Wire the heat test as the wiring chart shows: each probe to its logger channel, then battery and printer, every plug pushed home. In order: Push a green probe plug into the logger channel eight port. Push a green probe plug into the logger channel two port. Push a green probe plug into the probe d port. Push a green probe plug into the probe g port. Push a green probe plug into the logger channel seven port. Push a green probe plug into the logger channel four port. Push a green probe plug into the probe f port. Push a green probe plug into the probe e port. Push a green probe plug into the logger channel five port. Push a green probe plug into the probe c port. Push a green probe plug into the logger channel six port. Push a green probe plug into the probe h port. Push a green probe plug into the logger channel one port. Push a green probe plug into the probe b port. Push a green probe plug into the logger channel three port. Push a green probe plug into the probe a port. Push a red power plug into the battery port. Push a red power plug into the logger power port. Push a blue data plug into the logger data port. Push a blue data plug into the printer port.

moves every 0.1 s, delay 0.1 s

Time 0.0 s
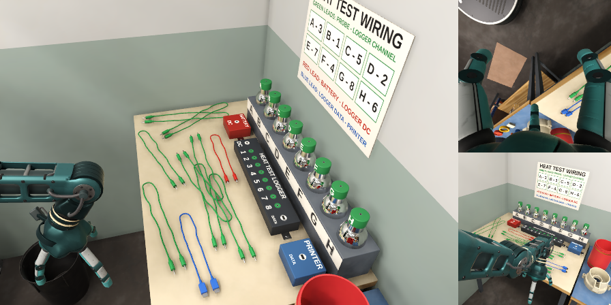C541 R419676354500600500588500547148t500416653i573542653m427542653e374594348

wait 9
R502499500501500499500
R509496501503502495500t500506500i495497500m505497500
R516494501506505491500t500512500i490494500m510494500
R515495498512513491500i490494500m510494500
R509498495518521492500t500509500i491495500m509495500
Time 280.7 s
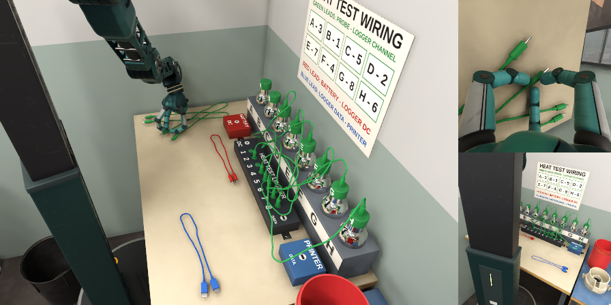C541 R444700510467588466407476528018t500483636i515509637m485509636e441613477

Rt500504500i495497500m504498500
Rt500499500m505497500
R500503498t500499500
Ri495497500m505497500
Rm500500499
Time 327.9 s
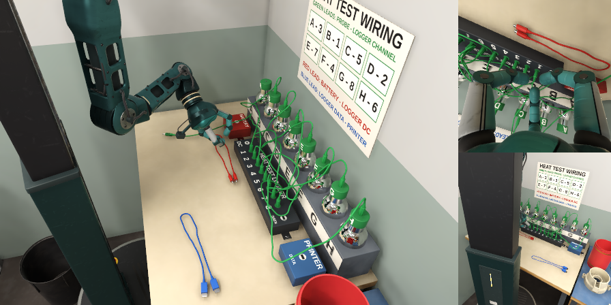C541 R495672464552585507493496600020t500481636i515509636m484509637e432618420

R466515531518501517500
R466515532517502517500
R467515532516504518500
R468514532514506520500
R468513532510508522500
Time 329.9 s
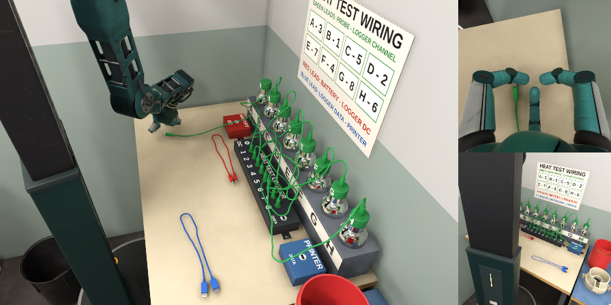C541 R439690511473582550556471578020t500481636i515509636m484509637e441618438

R509482503502484498500
R514491503503477497500
R521497502504472498500
R525500499504470499500
R525502494502469500500
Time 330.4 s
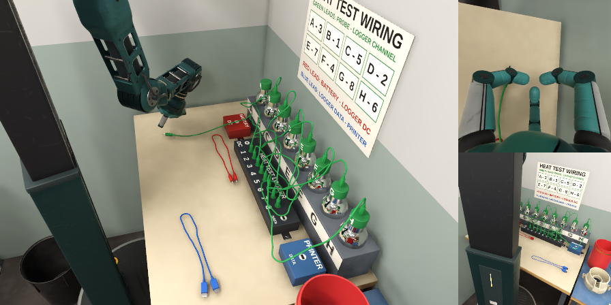C541 R446684512457580541521465591020t500481636i515509636m484509637e447616448

R520504490499469500500
R515505488497472499500
R509507487495477498500
R502512489495485498500
R497515492496491499500
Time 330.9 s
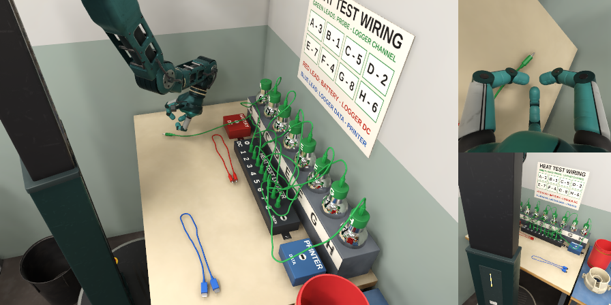C541 R454688505443582511473469591020t500481636i515509636m484509637e454611460

R497511495
hold
hold
hold
R494505501
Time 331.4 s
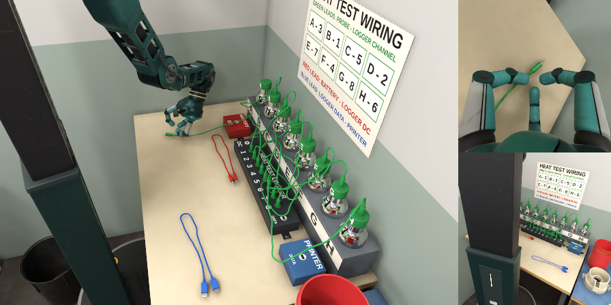C541 R454691503443582508470471591020t500481636i515509636m484509637e454610462

R488510502
R485511503
R487511503
R492511502500501500500
R498511500
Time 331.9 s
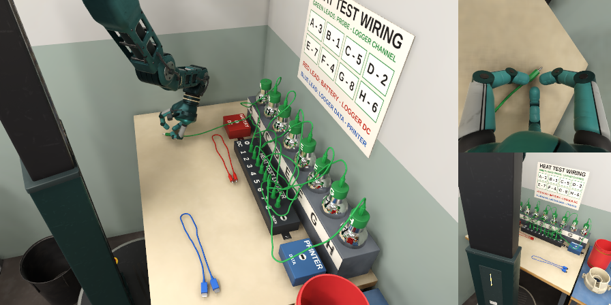C541 R448696505443582508470471591020t500481636i515509636m484509637e453609465

R500510499
R501507500
hold
R500503500m499500500
Rt500500501
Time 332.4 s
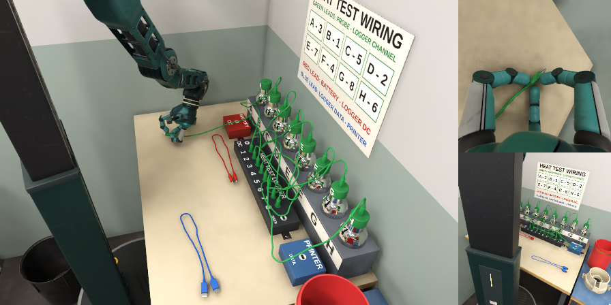C541 R448699504444582508471471591019t500482636i515509636m485509637e454607468

hold
Rt500502501i498499500m502499500
Rt500505500i496498500m504498500
hold
Rt500505500i496497500m504498500
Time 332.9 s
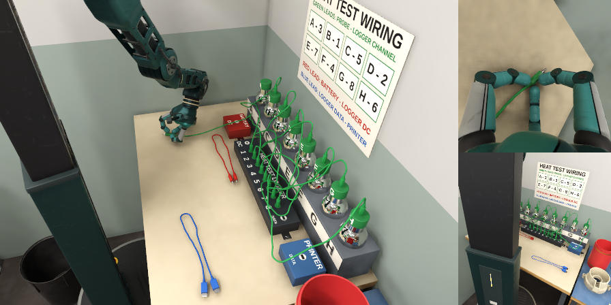C541 R448699505444582508470471591012t500486636i513507637m488507636e454607468

Rt500504500i496497500m504498500
Rt500504501i496497500
Rt500500499i498499499m501499499
Rt500502498i496498497m504498497
Rt500502497m504497496
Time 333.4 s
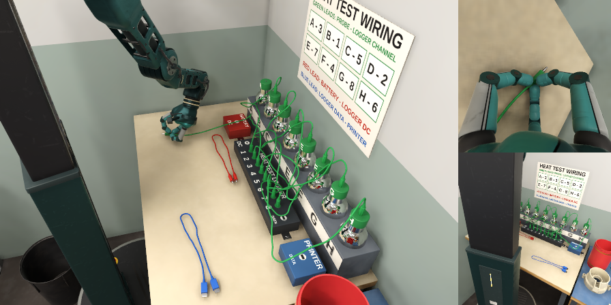C541 R448699505444582509471470591008t500488636i510506636m489506636e454607468

hold
hold
R498498498t500503497m505497496
R498495498t500503498i500500501m504497497
R499493500i500500501m504497497
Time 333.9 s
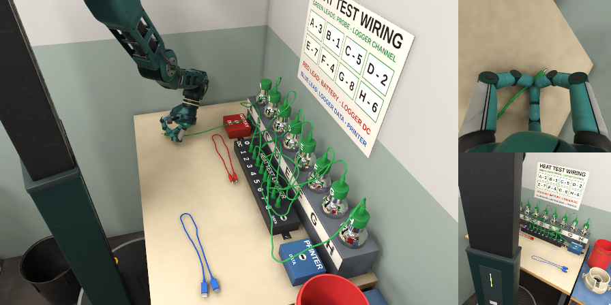C541 R448698504444582508471471591006t500488636i508505634m490506635e453608466

R500491500t500504498i499499500m505496497
R501489500t500504498i495497497
R500487499m506496496
R500485499t500505497i494496496m507496495
R500485500t500506496i494497496m508495494
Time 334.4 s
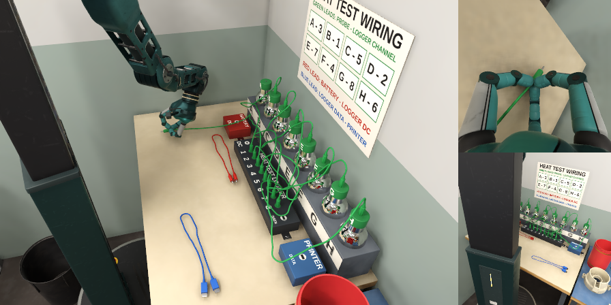C541 R448692504444582508471471591002t500489636i505503633m491505636e451611461

R500491500t500507496i495497497m509495494
Ri494497496m510495493
Rt500508495m510494492
R500500500t500509494i493496494m511493491
R501498501
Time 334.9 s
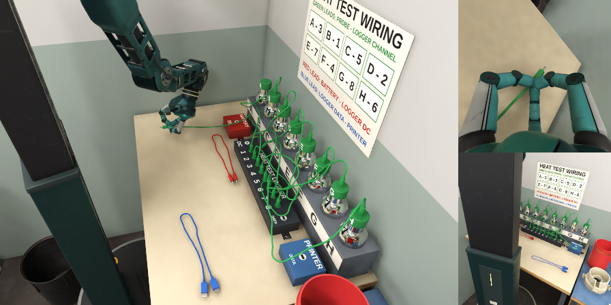C541 R448690504443582508471471591002t500489636i505503633m491505636e451611460

R504491508503500498500t500510493i492495493m513493490
R508483516508499496500
R511476522511499494500t500511493i490494493m514492489
R516472526513499491500
R522471527512497487500t500512491i489494491m515491487
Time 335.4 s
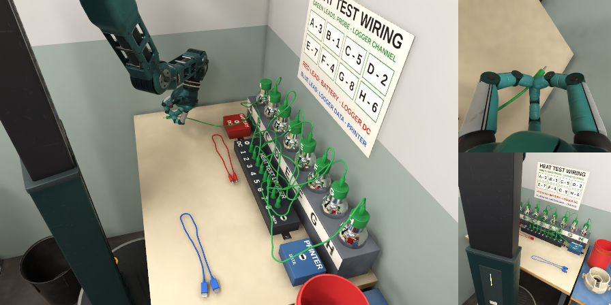C541 R454678515453586522465459584001t500490637i505503634m491505637e449613458

R529471524510496484500t500513491i488493490m516490486
R535475519506495480500t500513490i487493489m517490485
R539479513502495477500
R540481508499496476500t500514489i486492488m518489484
R541481504498498476500t500515489i486492487m519489483
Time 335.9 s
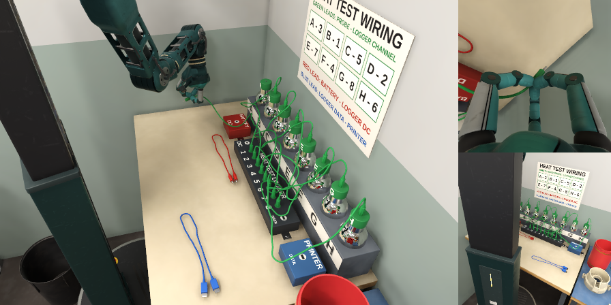C541 R473667523483595525445470578001t500490637i505503634m491505637e449611461

R542479502498500476500t500515488i485491486m520489482
R542477502498501476500t500516487i484491485m520488481
R541475502499502477500m521488480
R540473502499503477500t500517486i483490484m521488479
R539472502498502476500i483490483m522487478
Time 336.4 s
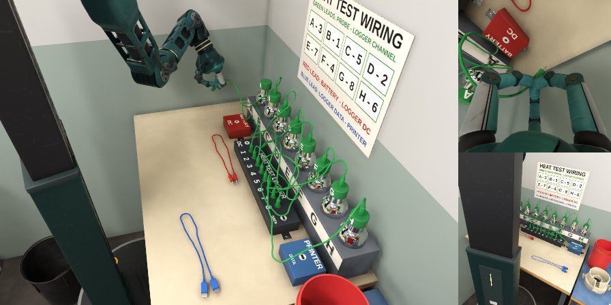C541 R499653524529593522440500580001t500490637i505503634m491505637e449610464

R537471503496501476500
R536469501495502478500t500518485i482489482m523487477
R537467497495504480500
R540468493496506482500t500519484m523487476
R542474491497507484500t500520483i480489480m524486474
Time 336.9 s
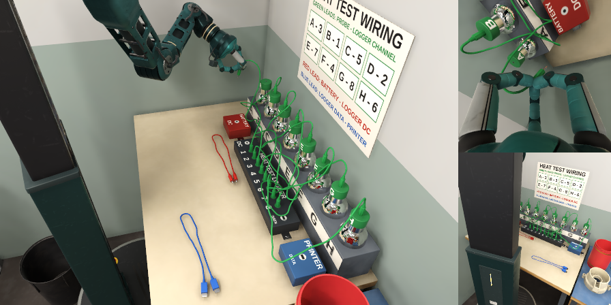C541 R518637523560579513449526582001t500490637i505503634m491505637e452607469

R542487495498505488500t500519484i481489481m523486476
R540502499499504492500t500520482i479488478m525485473
R530514501t500519484i481489481m524486476
R519519502t500520482i479488478m525485473
R509513501t500521481i478488477m526485471
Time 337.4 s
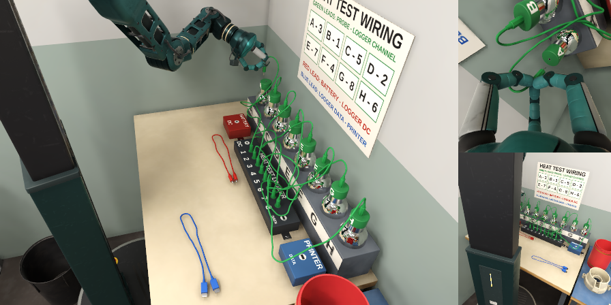C541 R537638523570571507458533584001t500490637i505503634m491505638e459602474

hold
Rt500520482i480488479m525485473
Rt500517486i483490484m522488479
R500501500500500499500t500516487i484491486m521488481
R500503501500500497500i484491485
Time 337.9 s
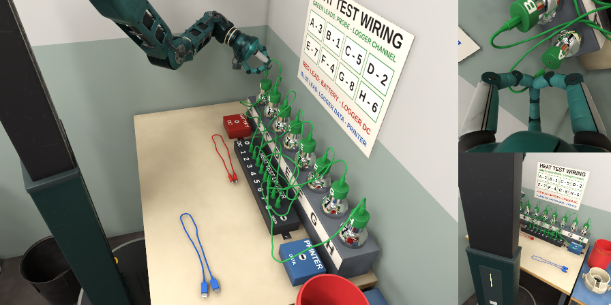C541 R537639523571570508458533584001t500490638i505503634m491505638e460602474

R499505502500500495500m521488480
R499506501500500496500
R500506500
R500508500
R500509500
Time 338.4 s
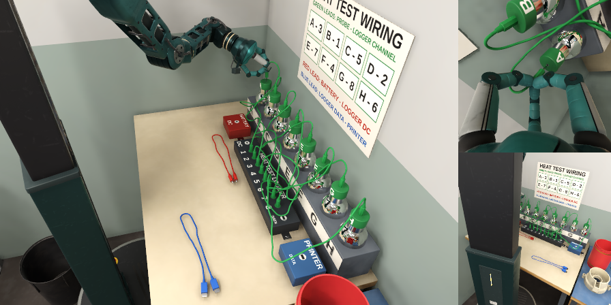C541 R537642523574567508460536584001t500490638i505503634m491505638e459602475

R500506500
Rt500518486i483490484m522487479
Rt500519483i481489480m524486475
Rt500521482i479488478m526485472
Rt500522480i478487476m527485470
R500505500
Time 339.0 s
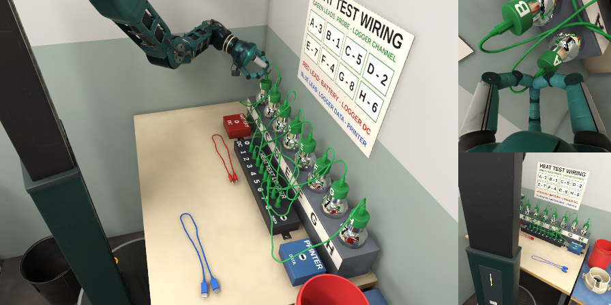C541 R537644523574566508460536584000t500490638i504503634m491505638e459602475

R500509500
R500512500
R500514500500500501500
R501513500
hold
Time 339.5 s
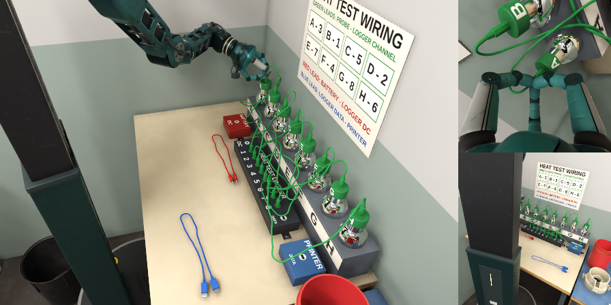C541 R537645523575565508460535585000t500490637i504503634m491505638e459601476

R500506500
R500502500
R500499500
R500497500
hold
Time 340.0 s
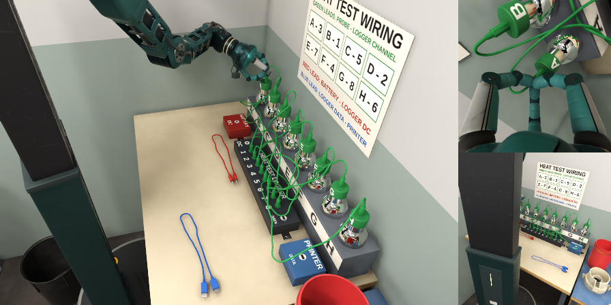C541 R537645523574567507460535584000t500490638i504503634m491505638e459602475

Rt500520482i480488479m525486473
Rt500522480i478487476m527485470
hold
hold
Rt500515486i485491484m520488479
Rt500502495i499499496m506497492
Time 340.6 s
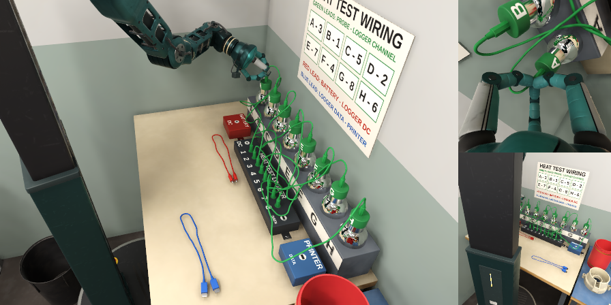C541 R537645523574567508460535584000t500490638i504503635m491505638e459601475

Rt500492499i510506501m494503497
Rt500491500i511506502m492504498
R499500499t500490500i510506503m492505500
Rt500496500m495503502
Rm499501501
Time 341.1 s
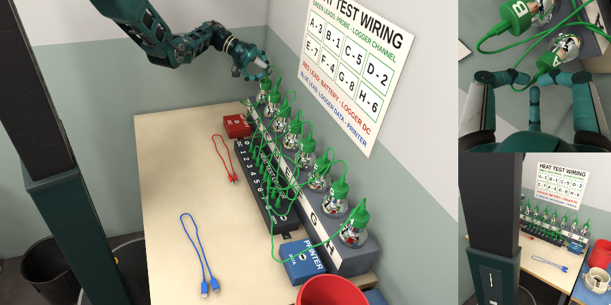C541 R537645523574566508460535584020t500481636i514508636m484509636e459601475

Rt500501500
Rt500501500
R500500500
R500499500
R498497500
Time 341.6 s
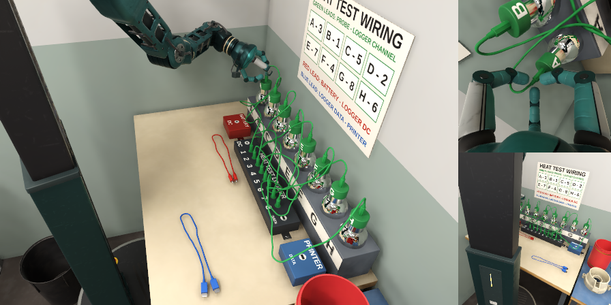C541 R537645523574567508460535584020t500481636i516509636m484509636e459601475

R491488500
R483479498499500499500
R473474491498500498500
R466475484497500498500
R463488474493500500500
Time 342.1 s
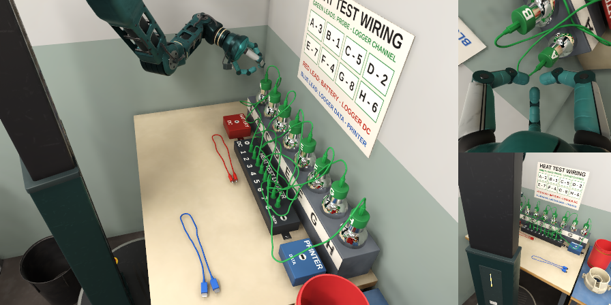C541 R524633518575565506460539583020t500481636i516509636m484509636e452607469

R464503465489499501500
R469519463486498504500
R474529464484497506500
R477533465483497507500
R479534466484497508500
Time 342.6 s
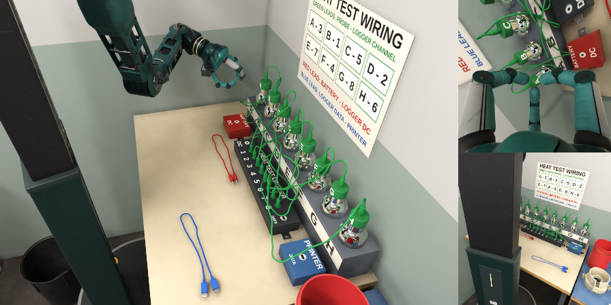C541 R510644500570571492453554569020t500481636i516509636m484509636e444615453

R479534465485497508500
R479534463486498508500
R479534460487498507500
R482533459487498507500
R488533458487498509500
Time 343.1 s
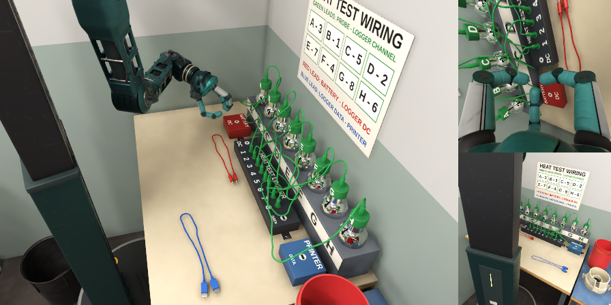C541 R499663479561576476442563551020t500481636i516509636m484509636e439618439

R496533459487498510500
R505533462486496512500
R512531468485495513500
R514531475487495512500
R513531481490496510500
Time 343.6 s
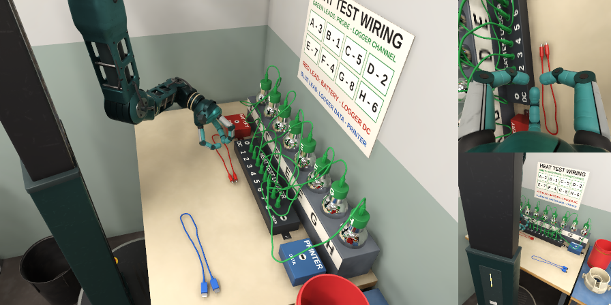C541 R502680460547579459426560530020t500481636i516509636m484509636e439619433

R509528488494497507500
R505524494497498504500
R502514498
R500505499
hold
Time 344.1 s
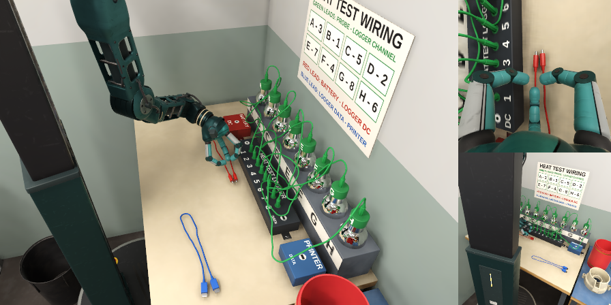C541 R504690456542579456421556524020t500481636i516509636m484509636e441618436

hold
R500508501
R500515501
R500515501
R500511501
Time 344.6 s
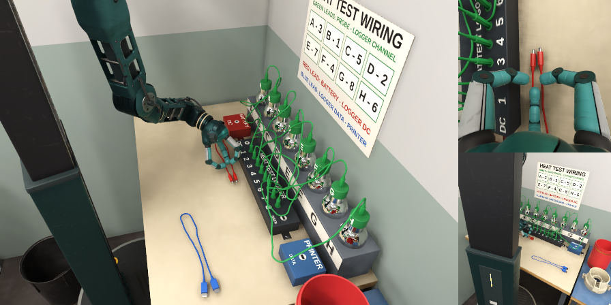C541 R504696456542579456421556524020t500481636i516509636m484509636e443618440

R497505501
R493501500
R485500498
R479500498
R476500499
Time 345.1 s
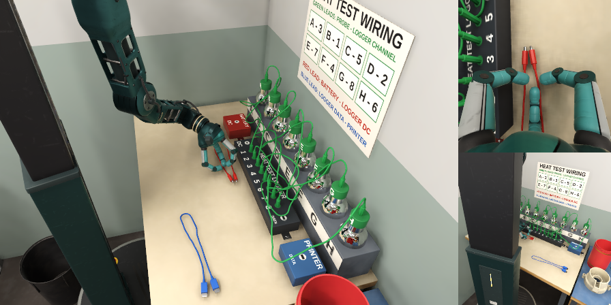C541 R498697456543579456421556525020t500481636i516509636m484509636e441618439

R475501499
R475501499
R476500498
R476500498
R476501499
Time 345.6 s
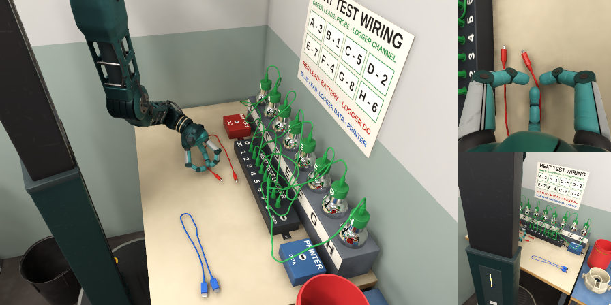C541 R485697455543579456421556524020t500481636i516509636m484509636e438619434

R475501499
R475500499
R476500499
R478499499
R488493499
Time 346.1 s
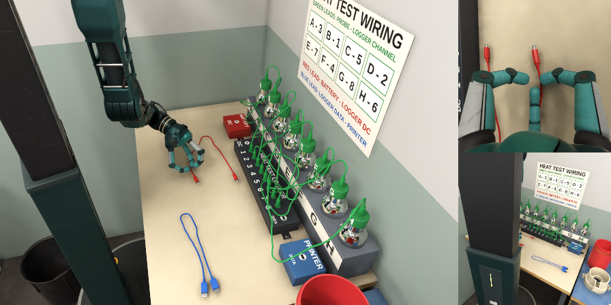C541 R472696454543579456421556524020t500481636i516509636m484509636e436619433

R500486500
R517482499
R532482497
R538488495
R538496495
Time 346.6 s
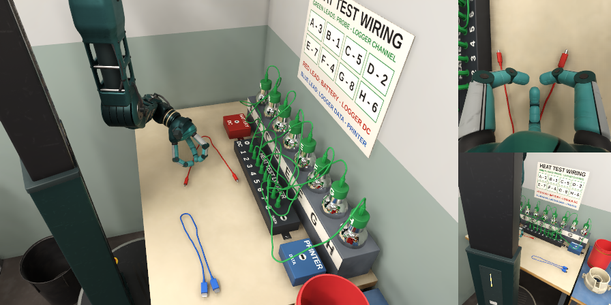C541 R484689453541580456420555525020t500481636i516509636m484509636e437619427

R537499496
R537499497
R537499497
R536499496
R530501496
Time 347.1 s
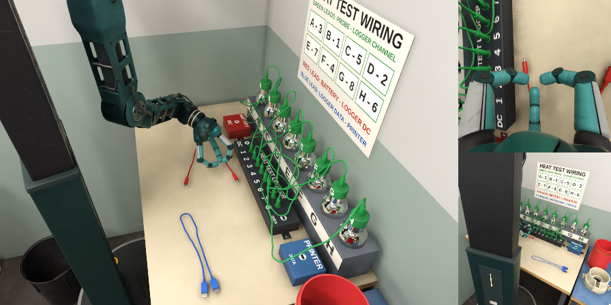C541 R501688451541580456420555525020t500481636i516509636m484509636e438619430

R522503498
R517505498
R515504498
R510503499
hold
